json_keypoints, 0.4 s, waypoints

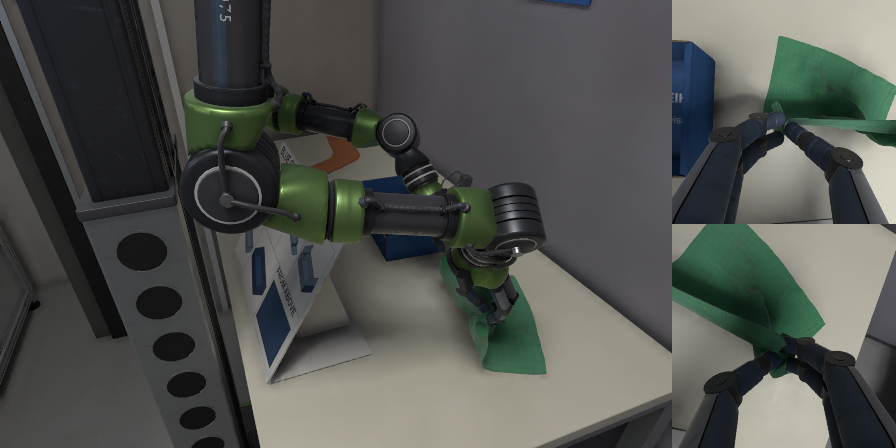R 391 -222 105, 37 -1 -93, 45 -87 19, 0, tips 0 -8 145, 12 3 146, -12 4 146. L 402 -55 125, 38 -5 -92, -12 -99 0, 0, tips 0 9 146, 12 -8 147, -12 -6 147. Base. Camera 0 -667 625, 23 81 -53, 95 -30 -4
{"right": {"points": [346.9, -220.6, 216.9, 386.7, -213.7, 103.5, 395.8, -231.1, 107.3], "thumb": [0.0, -8.1, 144.5], "index": [11.5, 3.2, 145.6], "middle": [-11.5, 3.7, 146.1]}, "left": {"points": [356.5, -49.1, 235.8, 400.9, -64.5, 124.9, 403.3, -44.7, 124.9], "thumb": [0.0, 9.1, 146.0], "index": [11.5, -7.5, 147.0], "middle": [-11.5, -6.4, 146.7]}, "base": [0.0, 0.0, 0.000]}

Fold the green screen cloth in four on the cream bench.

{"right": {"points": [327.7, -199.1, 206.0, 360.7, -198.0, 90.2, 367.2, -216.6, 93.6], "thumb": [0.0, 4.8, 138.7], "index": [11.5, -6.0, 141.3], "middle": [-11.5, -6.7, 141.0]}, "left": {"points": [369.0, -27.6, 221.1, 404.9, -52.7, 108.9, 412.3, -33.6, 108.9], "thumb": [0.0, -7.8, 138.1], "index": [11.5, 5.6, 141.1], "middle": [-11.5, 5.3, 141.8]}, "base": [0.0, 0.4, 0.000]}
